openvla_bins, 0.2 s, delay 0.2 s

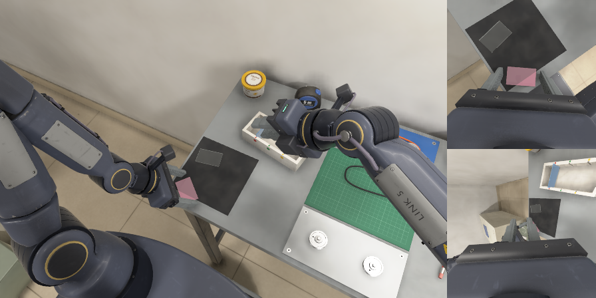R 79 -41 649, -56 -7 83, 64 59 48, 22. L -93 97 811, 56 23 79, 38 78 -50, 79. Camera 751, -9 -51 -86

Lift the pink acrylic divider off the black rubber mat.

128 128 128 128 128 128 50 128 128 128 128 128 128 135
